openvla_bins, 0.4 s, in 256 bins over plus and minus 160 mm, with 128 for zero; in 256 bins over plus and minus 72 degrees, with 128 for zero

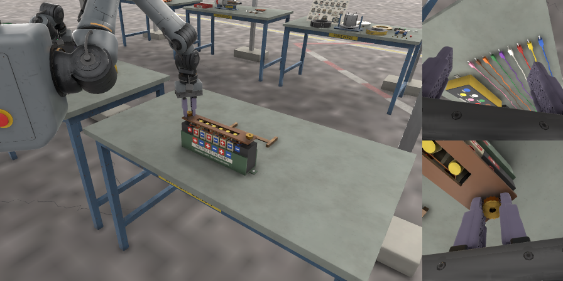R -83 -109 1168, -1 85 52, -96 15 -25, 21. L -642 -372 1359, -9 62 78, -98 11 -19, 94. Base. Camera 660, 1 -85 -52

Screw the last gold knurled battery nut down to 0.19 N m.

128 128 128 128 142 137 88 128 128 128 128 128 128 255 128 128 128
